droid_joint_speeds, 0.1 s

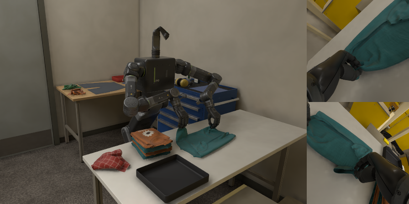R joints 52 30 -75 122 27 -96 77, 378 -59 891, -10 -1 -100, 99 3 -10, 0, tips 16 44 122, 22 58 125, 4 55 124, -13 53 122, -28 55 109. L joints 58 54 -86 117 31 -68 76, 416 204 839, -9 0 -100, -100 -2 9, 0, tips 17 -42 123, 21 -57 125, 4 -55 125, -13 -51 122, -27 -53 110. Torso joints 343. Base. Camera 1399 -1066 1482, -77 57 -29, 60 80 2

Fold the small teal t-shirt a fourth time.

[0.17, -0.09, 0.17, -0.34, 0.28, 0.09, -0.26, 1.00, 0.000, 0.000, 0.000, 0.000, 0.000, 0.000, 0.000, 0.000, 0.000, 0.000, 0.000, 0.000, 0.000, 0.000, 0.000, 0.08, -0.01, 0.05, -0.05, 0.23, -0.05, -0.10, 1.00, 0.000, 0.000, 0.000, 0.000, 0.000, 0.000, 0.000, 0.000, 0.000, 0.000, 0.000, 0.000, 0.000, 0.000, 0.000, 0.000, 0.000, 0.000, 0.00]
